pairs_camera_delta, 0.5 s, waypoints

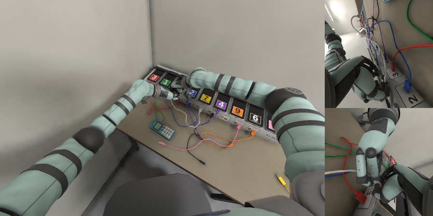R 74 -84 685, 1 49 87, -83 -48 29, 1, tips 15 32 90, 15 53 91, 6 38 53. L 58 -78 659, 41 -22 88, -87 -39 31, 20, tips 13 -16 91, 14 -62 91, 6 -36 62. Base. Head -9 46. Camera 1331, 2 -58 -82

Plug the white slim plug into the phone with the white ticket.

R: position x=+0 y=+1 z=+0 rotation rx=+0.0 ry=-0.2 rz=+0.2 grip=-1 thumb thumb_x=+1 thumb_y=+12 thumb_z=-7 index index_x=+2 index_y=-11 index_z=-7 middle middle_x=+0 middle_y=+0 middle_z=+0 | L: position x=-15 y=+1 z=-16 rotation rx=+0.0 ry=+0.1 rz=+0.0 grip=-2 thumb thumb_x=+0 thumb_y=-1 thumb_z=+0 index index_x=+0 index_y=+1 index_z=+0 middle middle_x=+0 middle_y=+0 middle_z=+0 | base forward=+0 left=+0 turn_left=+0.0
